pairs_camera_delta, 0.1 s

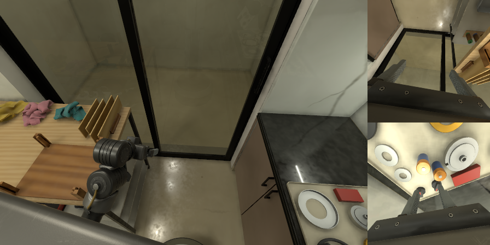R 819 329 600, 12 36 92, -94 -25 22, 47. L -167 103 669, 14 10 98, -97 -18 16, 110. Base. Camera 770, 0 -65 -76

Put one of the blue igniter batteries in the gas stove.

R: position x=-30 y=-1 z=+0 rotation rx=-0.3 ry=-3.6 rz=-4.3 | L: position x=-1 y=+0 z=+0 rotation rx=+0.0 ry=+0.1 rz=+0.0
